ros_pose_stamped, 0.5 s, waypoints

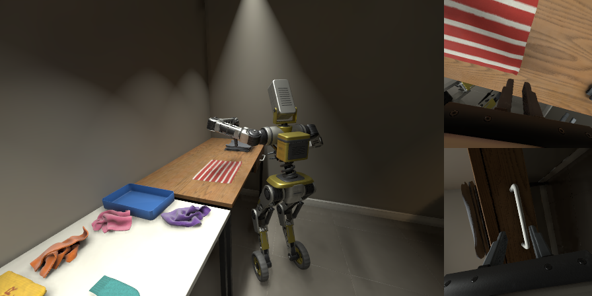R 586 -212 769, 75 55 -36, -21 -31 -93, 41. L 410 214 981, -4 -7 -100, 86 -51 0, 18. Base. Camera -1048 721 1430, 93 -24 -29, -26 -97 -3
right_pose: {position: {x: 0.5859, y: -0.2121, z: 0.7686}, orientation: {x: -0.757, y: 0.326, z: -0.288, w: 0.488}}
right_gripper: {position: 0.0415}
left_pose: {position: {x: 0.4098, y: 0.2144, z: 0.9814}, orientation: {x: 0.868, y: 0.494, z: -0.037, w: 0.020}}
left_gripper: {position: 0.0179}
base: {forward: 0.0000, left: 0.0000, turn_left: 0.000}

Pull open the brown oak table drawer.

right_pose: {position: {x: 0.5954, y: -0.2047, z: 0.7600}, orientation: {x: -0.756, y: 0.326, z: -0.288, w: 0.488}}
right_gripper: {position: 0.0355}
left_pose: {position: {x: 0.4097, y: 0.2144, z: 0.9813}, orientation: {x: 0.868, y: 0.494, z: -0.037, w: 0.020}}
